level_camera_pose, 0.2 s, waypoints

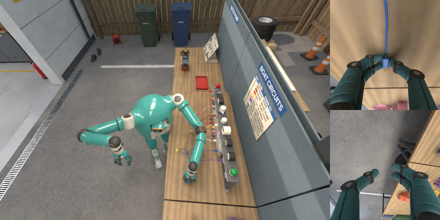R -351 1041 365, 2 97 -23, 99 2 14, 28, tips 0 -23 145, 12 22 147, -12 22 147. L 103 1377 327, -10 98 -19, 96 5 -28, 12, tips 0 16 146, 12 -13 147, -12 -12 148. Base. Camera 2197, -5 78 62, 100 7 0
R412760341502597477599502514028t500500500i500500500m500500500 L526844332490598481596505472012t500500500i500500500m500500500 B500500500

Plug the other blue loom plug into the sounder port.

Rt500501500 L526846332490598482596505472000t500473485i500518491m500519490
